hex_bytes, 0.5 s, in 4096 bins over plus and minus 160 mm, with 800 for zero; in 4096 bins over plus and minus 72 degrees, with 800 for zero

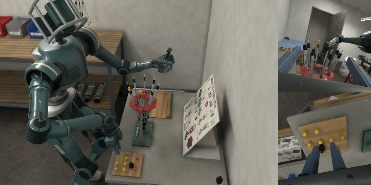R -123 1039 983, 21 98 0, 11 -2 99, 24. L 79 804 1360, -42 -23 -88, -90 -1 43, 100. Base. Camera 1149, -1 58 82, 100 2 0

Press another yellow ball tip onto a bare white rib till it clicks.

8AD7599F78158077FAC7D800800800800800800175800800800
